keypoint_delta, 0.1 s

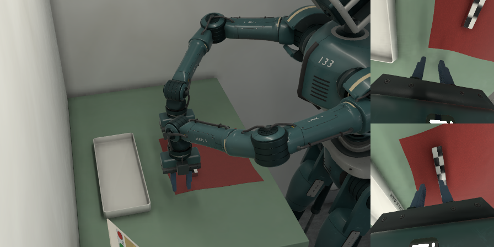R -52 1051 1421, 1 100 1, 98 -1 21, 34. L -41 1047 1207, 0 100 1, 98 0 20, 32. Base. Camera 1099, -2 56 83, 100 3 0

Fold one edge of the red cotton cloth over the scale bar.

R466506535499500500499500500 L486506536499500500499499500 B500500500
